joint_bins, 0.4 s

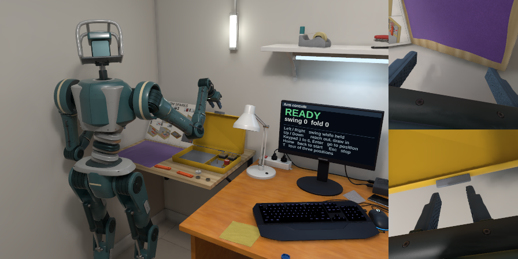R joints 40 28 2 98 17 -99 13, 586 -411 320, 62 -19 -76, 28 96 0, 41. L joints -2 4 -4 129 7 -92 69, 428 196 146, 56 -11 -82, -71 45 -54, 110. Torso joints 469. Base. Camera -1352 -874 813, 91 28 -31, 29 -96 -2

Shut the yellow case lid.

127 127 127 118 126 139 127 197 128 128 128 128 128 128 128 255 128 128 128 128
